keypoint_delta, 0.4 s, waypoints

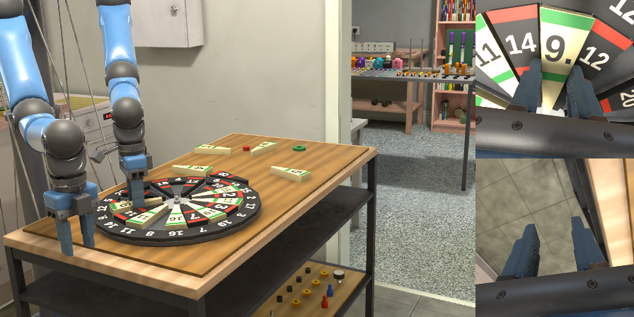R -347 496 1090, 0 100 0, 68 0 74, 39. L -275 510 1369, 0 100 0, -39 0 92, 32. Base. Camera 569, -1 29 96, 100 5 0

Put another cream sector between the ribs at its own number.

R500500500 L500504500495499513506499486 B500500500
